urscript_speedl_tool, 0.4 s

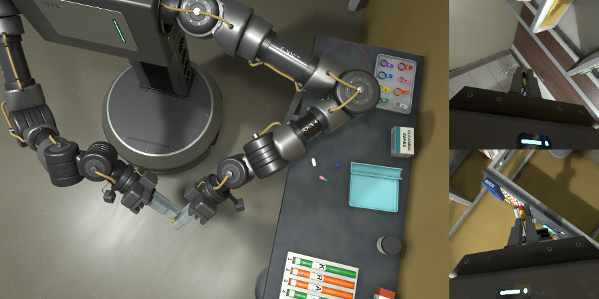R -128 971 103, 75 45 -49, 2 72 69, 9. L -115 993 80, -68 53 -50, -3 -71 -70, 9. Camera 1085, 0 97 26, 100 0 0

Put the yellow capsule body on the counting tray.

speedl(in_tool([0.000, 0.000, 0.000, 0.00, 0.00, 0.00]), a=5) # right
rq_move(240) # right
speedl(in_tool([-0.005, 0.001, -0.005, 0.00, 0.00, 0.00]), a=5) # left
rq_move(239) # left
